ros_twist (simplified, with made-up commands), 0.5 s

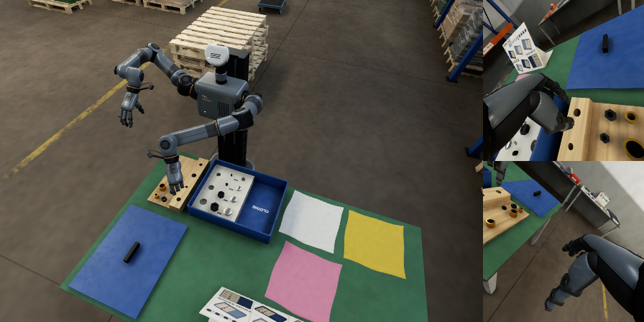R 429 -331 1059, 0 0 -100, 100 0 0, 96, tips 17 -13 122, 29 106 123, 6 107 125, -18 107 121. L 684 56 964, -1 0 -100, -75 -67 1, 21, tips 17 -21 124, 26 -73 125, 6 -44 75, -13 -40 67. Base. Camera 1229 587 1985, -61 -23 -76, -38 92 3

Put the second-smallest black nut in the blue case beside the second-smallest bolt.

right_twist: {linear: {x: 0.000, y: 0.000, z: 0.000}, angular: {x: 0.00, y: 0.00, z: 0.00}}
right_gripper: {position: 0.096}
right_thumb: {thumb_x: 0.000, thumb_y: 0.000, thumb_z: 0.000}
right_index: {index_x: 0.000, index_y: 0.000, index_z: 0.000}
right_middle: {middle_x: 0.000, middle_y: 0.000, middle_z: 0.000}
right_ring: {ring_x: 0.000, ring_y: 0.000, ring_z: 0.000}
left_twist: {linear: {x: 0.046, y: -0.108, z: -0.060}, angular: {x: 0.01, y: -0.01, z: -0.09}}
left_gripper: {position: 0.022}
left_thumb: {thumb_x: 0.000, thumb_y: 0.000, thumb_z: 0.000}
left_index: {index_x: 0.000, index_y: 0.000, index_z: 0.000}
left_middle: {middle_x: 0.000, middle_y: 0.000, middle_z: 0.000}
left_ring: {ring_x: 0.000, ring_y: 0.000, ring_z: 0.000}
cmd_vel: {linear: {x: 0.000, y: 0.000}, angular: {z: 0.000}}
